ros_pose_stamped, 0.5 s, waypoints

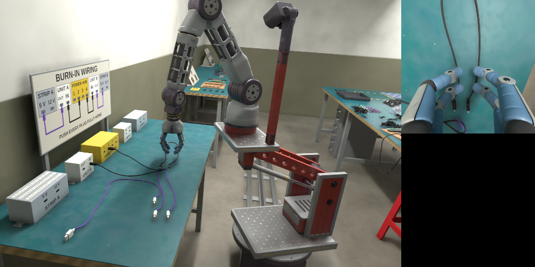R 633 78 48, -2 -10 -99, -98 21 0, 18, tips 18 -17 146, 18 17 146, -18 16 146, -18 -17 146. Base. Camera 814 1291 570, -23 -91 -34, -97 23 6
pose: {position: {x: 0.6326, y: 0.0783, z: 0.0477}, orientation: {x: 0.629, y: -0.776, z: 0.034, w: 0.039}}
gripper: {position: 0.0180}
thumb: {thumb_x: 0.0183, thumb_y: -0.0170, thumb_z: 0.1462}
index: {index_x: 0.0184, index_y: 0.0170, index_z: 0.1463}
middle: {middle_x: -0.0184, middle_y: 0.0164, middle_z: 0.1464}
ring: {ring_x: -0.0184, ring_y: -0.0166, ring_z: 0.1463}
base: {forward: 0.0000, left: 0.0000, turn_left: 0.000}

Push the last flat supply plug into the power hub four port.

pose: {position: {x: 0.6712, y: 0.1266, z: 0.0385}, orientation: {x: 0.629, y: -0.774, z: 0.072, w: 0.015}}
gripper: {position: 0.0185}
thumb: {thumb_x: 0.0183, thumb_y: -0.0173, thumb_z: 0.1466}
index: {index_x: 0.0184, index_y: 0.0173, index_z: 0.1464}
middle: {middle_x: -0.0184, middle_y: 0.0162, middle_z: 0.1468}
ring: {ring_x: -0.0184, ring_y: -0.0173, ring_z: 0.1466}
base: {forward: 0.0001, left: 0.0001, turn_left: 0.000}
